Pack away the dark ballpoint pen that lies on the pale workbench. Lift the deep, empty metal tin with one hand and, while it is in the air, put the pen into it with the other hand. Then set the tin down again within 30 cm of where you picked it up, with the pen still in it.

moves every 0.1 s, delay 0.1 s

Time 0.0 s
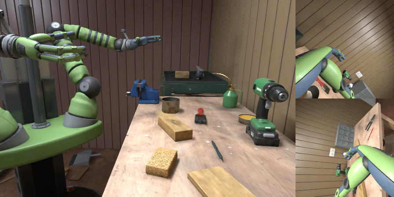C514 R447495401589488543545537419118t515472641i523610644m506610644e299460416 L497489537532500405406512468118t515527641i523390644m506390644e366476559

hold
Le496507508
Le491519522
Le488530533
Le488537539
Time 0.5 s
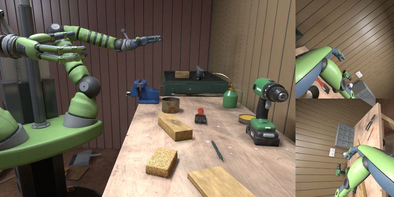C514 R447495401589488543545537419118t515472641i523610644m506610644e299460416 L497489537532500405406512468118t515527641i523390644m506390644e365478561

Le490539540
Le493539539
Le495538536
Le498537534
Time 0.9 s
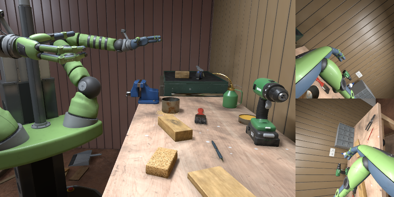C514 R447495401589488543545537419118t515472641i523610644m506610644e299460416 L497489537532500405406512469118t515527641i523390644m506390644e362490574

Le500536531
Le502534528
Le503532526
Le504529523
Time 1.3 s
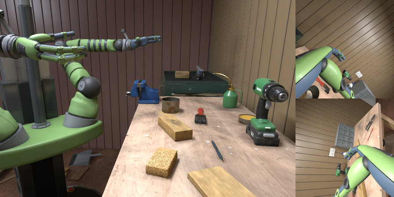C514 R447495401589488543545537419118t515472641i523610644m506610644e299460416 L497489537532500405406512468118t515527641i523390644m506390644e362501584

Le505527521
Le506526520
Le506524518
Le507523517
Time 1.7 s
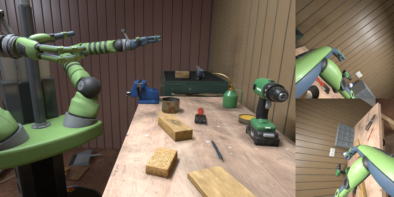C514 R447495401589488543545537419118t515472641i523610644m506610644e299460416 L497489537532500405406512468118t515527641i523390644m506390644e363510591

Le507522515
Le507521514
Le508520513
Le507520513
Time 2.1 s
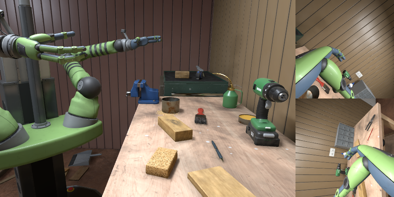C514 R447495401589488543545537419118t515472641i523610644m506610644e299460416 L497489537532500405406512468118t515527641i523390644m506390644e365518596

Le508518512
Le508517511
Le508518511
Le509518511
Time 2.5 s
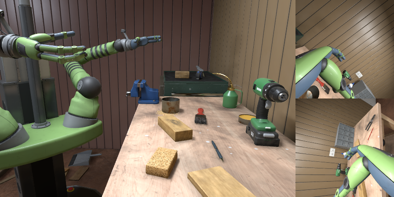C514 R447495402589488543545537419118t515472641i523610644m506610644e299460416 L497489537532500405406512468118t515527641i523390644m506390644e367524600

Le509517510
Le510517510
Le510518510
Le511518510
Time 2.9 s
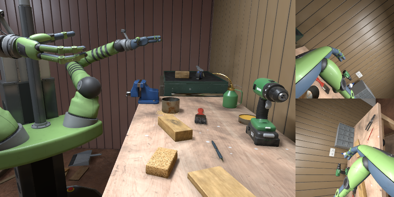C514 R447495402589488543545537419118t515472641i523610644m506610644e299460416 L497489537532500405406512468118t515527641i523390644m506390644e370529604

L501500497501500500500t500495502i500505500m500506500e510514509
L503502492502500500500t500490502i500511500m500511500
L508506483505501501500t500489502i500512500m500512500
L513511471508501502500t500491503i500512500m500512500
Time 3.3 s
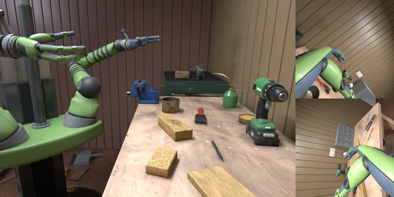C514 R447495402589488543545537419118t515472641i523610644m506610644e299460415 L498490536532501405406512468108t515520643i523398644m506398644e373534607

L518516459512502503500t500490500i500512500m500512500
L522520449514502503500i500512500m500512500
L525522442516503504500i500512500m500512500
L527524438518503504500t500495500i500512500m500512500
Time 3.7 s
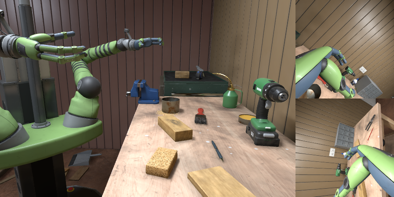C514 R447495402589488543544537419118t515472641i523610644m506610644e299460415 L504495523530514405405513472081t515509644i523413644m506413644e378522606

L527525437519503504500t500493499i500512500m500512500
L527525437519503504500t500490499i500512500m500512500
L527525437519503504500t500493501i500512500m500512500
L527525437519503505500t500491501i500512500m500512500
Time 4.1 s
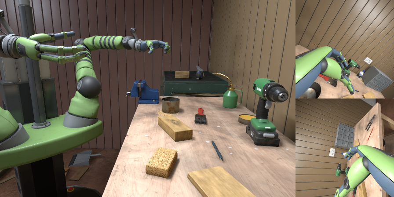C514 R447495401589488543544537419118t515472641i523610644m506610644e299460416 L512504503525534409403514478060t515503644i523428644m506428644e390497599

L528525436519503504500t500488502i500505500m500505500
L528525436519503504500t500488501i500505500m500505500
L527525435520504504500t500488501i500502500m500502500
L527525436520504505500t500489501
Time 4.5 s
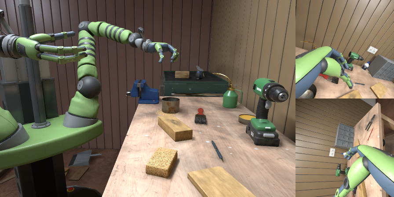C514 R447495401589488543544537419118t515472641i523610644m506610644e299460416 L521513484520554418402513485038t515490646i523437644m506437644e405472580

L526525437519504505500t500494501i499505499m500503499e547459422
L526525439518503505500t500499500i500501500m500501500e547469427
L525524442517503504500t499500500e547479435
L523523445516503503500t500490500i500504498m500502499e549486445
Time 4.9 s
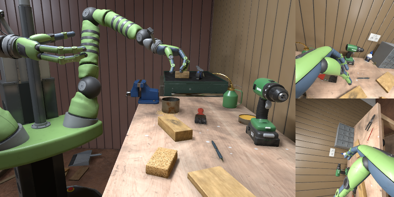C514 R447495401589488543544537419118t515472641i523610644m506610644e299460416 L529522464513571431401510491028t515483647i523440644m506439643e420457556

L522522446515503503500t500498500i500498500m500499500e552494456
L523522445516503503500
L525522441517503504500t500503499
L526522439517502503500
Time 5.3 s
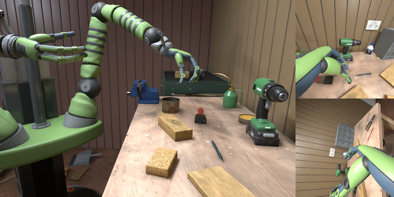C514 R447495401589488543544537419118t515472641i523610644m506610644e299460416 L536531448507584445400507497026t515480647i523438644m506438643e437454540

L527523437518502503500
L526525437518503503500
L526528437518503503500
L524532440517503503500e571544443
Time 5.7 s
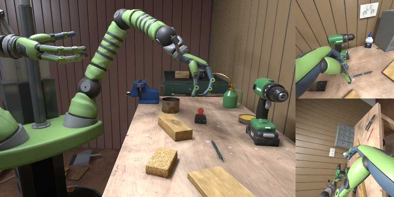C514 R447495401589488543544537419118t515472641i523610644m506610644e299460416 L545539429502593463400502501026t515479647i523438644m506438644e467463533

L522536443517503503500
L519541449517503503500
L516545454516503503500
L513548465514503503500
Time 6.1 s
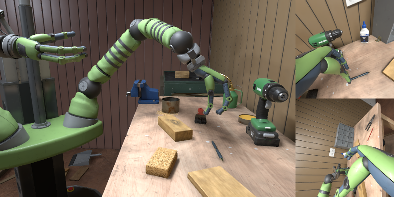C514 R447495401589488543544537419118t515472641i523610644m506610644e299460416 L552551412497598481400498504026t515479647i523438644m506438644e488478514

L508549475512502502500
R499499501 L504542486509501501500
L502533494506501500500
L500519498503501500500e507512491
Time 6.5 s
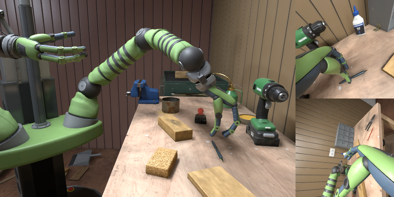C514 R447495401589488543544537419118t515472641i523610644m506610644e299460416 L555566404494600495400494506026t515479647i523438644m506438644e496490498

L500510500
hold
hold
hold
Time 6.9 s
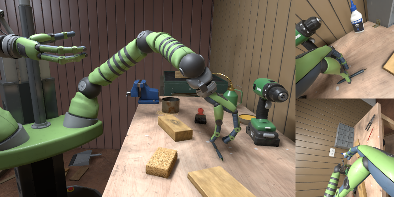C514 R447495401589488543544537419118t515472641i523610644m506610644e299460416 L555570404494600497400494506026t515479647i523438644m506438644e497492496

hold
hold
L498499501
L498498501
hold
L499498501
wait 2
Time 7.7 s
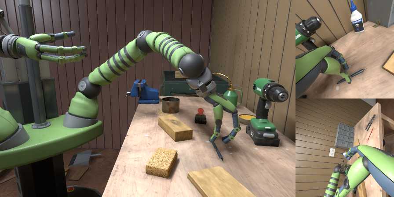C514 R447495401589488543544537419118t515472641i523610644m506610644e299460416 L555570404494600497400494506026t515479647i523438644m506438644e497492497

hold
L498501500
L498502499
L497504498
L497505497
L497505497501500500500
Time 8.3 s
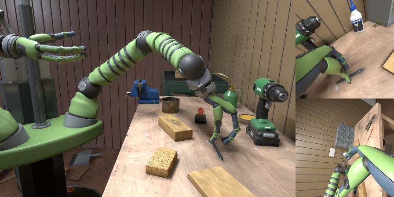C514 R447495401589488543544537419118t515472641i523610644m506610644e299460416 L555571404494600497400494506026t515479647i523438644m506438644e497492496

L497505497
L498505498
L498506499500499500500
L499506499
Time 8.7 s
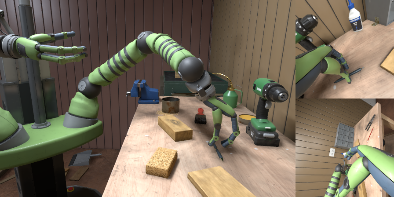C514 R447495401589488543544537419118t515472641i523610644m506610644e299460416 L554573403494600497400494506026t515479647i523438644m506438644e498493495

L499506499
L499506500
L499506500
L499506501
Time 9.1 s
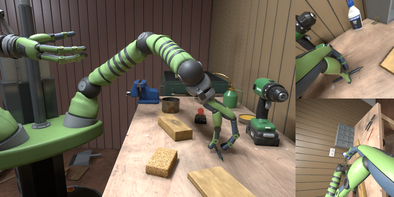C514 R447495401589488543544537419118t515472641i523610644m506610644e299460416 L554575402494600497400494506026t515479647i523438644m506438644e498494494

L499506501
L499506501
L499506501
L500506501
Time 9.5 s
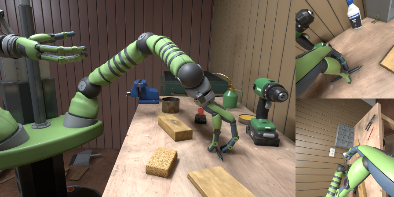C514 R447495401589488543544537419118t515472641i523610644m506610644e299460416 L554578402494600497400494506026t515479647i523438644m506438644e498495494

L500506501
L499499501
hold
Lt499502500
hold
Li501500501
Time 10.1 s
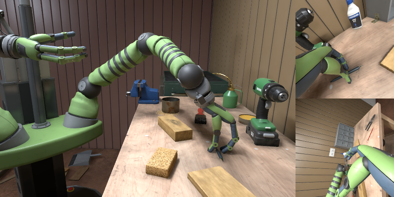C514 R447495401589488543544537419118t515472641i523610644m506610644e299460416 L554578402494600497400494506026t515479647i523438644m506438643e498495494

Lt500502500
Lt500501500
L499503500t500499500
L499505500
Li500499500
hold
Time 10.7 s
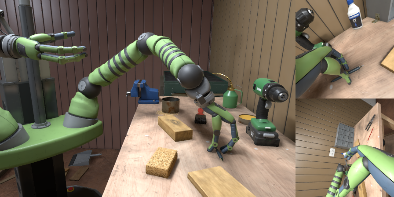C514 R447495401589488543545537419118t515472641i523610644m506610644e299460416 L554578403494600497400494505027t515480647i523439644m506438643e498495494

hold
Lt500496500i500503501m500503501
Lt500495500i500504501m500504501
Lt500495500i500504500m500504500
Lt500495500i500506500m500505500
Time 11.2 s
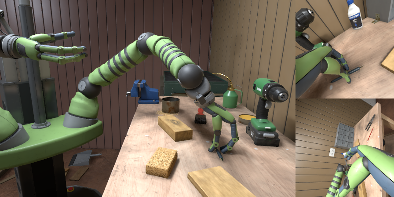C514 R447495401589488543544537419118t515472641i523610644m506610644e299460416 L554578402495600497400495505021t514477647i523441644m506441644e498495494

Lt500495500i500505500m500505500
Lt500495500i500505500m500505500
Lt501495500i500505500m500505500
Lt501495499i500505500m500505500
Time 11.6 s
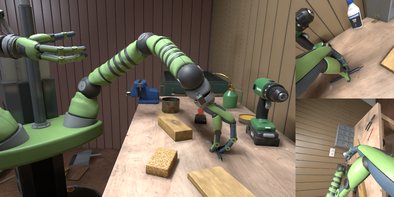C514 R447495401589488543544537419118t515472641i523610644m506610644e299460416 L554578402494600497400494505011t514473646i523447643m506447643e498495494

Li500504500m500504500
Lt500501500i500502500m500499500
Lt500497500i499502499m500501499
Lt500494500i499503499m500502499
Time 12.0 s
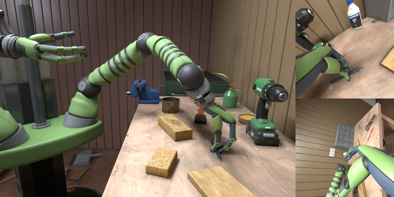C514 R447495401589488543544537419118t515472641i523610644m506610644e299460416 L554578402494600497400494505007t515472646i524451644m506449644e498495494

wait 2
L499501501
L499498501
L499495501
L499491501
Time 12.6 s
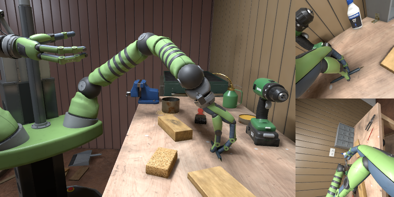C514 R447495401589488543544537419118t515472641i523610644m506610644e299460416 L554578402494600497400494506006t515471646i523451644m506450644e498495494

L499482502500501500500
L498473504501502499500
R502501505499499500500 L497461511502504497500
R507504509497498500500 L494453520504507495500
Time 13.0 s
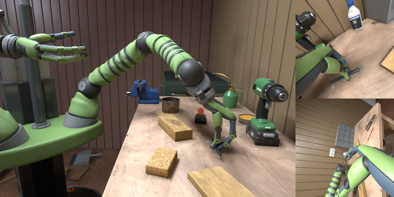C514 R447495401589488543544537419118t515472641i523610644m506610644e299460416 L554574403494600498400494506006t514471646i523451644m506450644e497493494

R515509518494495500500 L491450532506510493500e482468531
R524514527492493500500 L489452543507512491500e478464540
R533519537489491500500 L488458552508513490500
R539523543487489500500 L487463558508513490500
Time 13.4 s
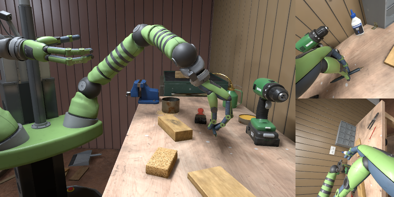C514 R451497406587490548548533419118t515472641i523610644m506610644e304459414 L552559411501600503401500515006t514471646i523451644m506450644e492484503

R542525547485488500500 L486468561509514490500
R543525548484487500500 L485471562509514490500
R544525549484487500500 L484474563509514490500
R544525549484486500500 L484476564509514490500
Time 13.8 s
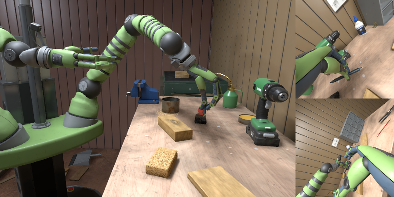C514 R464505420581499559558521421118t515472641i523610644m506610644e322455411 L549548430513598511405509531006t514471646i523451644m506450644e480471519

R544525549484486500500 L484478565509514490500
R544525549484486500500 L484478566509514490500
R544525550484486500500 L484478566509515490500
R544525550484487500500e563508510 L484478566509515490500
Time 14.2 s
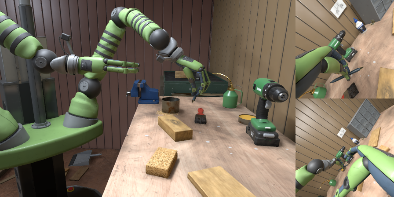C514 R478514436571511570570508429118t515472641i523610644m506610644e343455411 L545541451527595517413516546005t514471646i523451644m506450644e461460532

R544525550484487500500e561510513 L484478565509515490500
R545525550484487500500e560513515 L484479566509514490500
R545525550484487500500e558516515 L484479566509514490500
R544525550484487499500e556518517 L484479566509514490500
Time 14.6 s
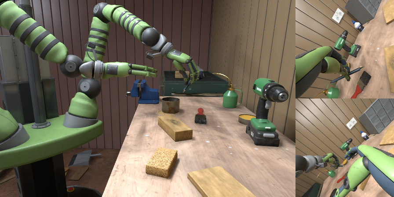C514 R492523453559524577580496440118t515472641i523610644m506610644e363458414 L541534472541589521424520562005t514471646i523451644m506450644e436454541

R543525549484487499500e554520518 L483478566508514490500
R542526549484487500500e552521519 L484477566508514490500e446513540
R540527548485488500500e550523519 L484477566508514490500e454521553
R538528548486488500500e548525520 L485478565508514490500e462530564
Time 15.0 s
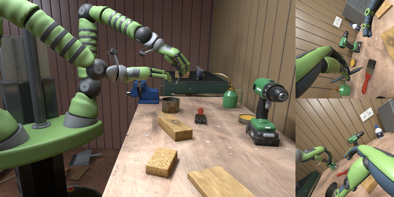C514 R506532469548538579588486454118t515472641i523610644m506610644e380464419 L537527494554582521437522575005t514471646i523451644m506450644e415455549

R535530547487489500500 L486481560508513491500e471537571
R532532545487489500500 L488485553507511492500e480542570
R527534541489491499500 L490489540506508494500e488537557
R521533535490492499500 L493492528504506496500e493529541
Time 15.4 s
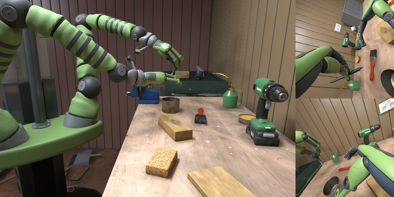C514 R517543484537550578593481469118t515472641i523610644m506610644e395472425 L533520513565574519451521585005t514471646i523451644m506450644e404466570

R513528526 L496495516e497517523
R506521518496497500500 Le499508510
R502512510498498500500
hold
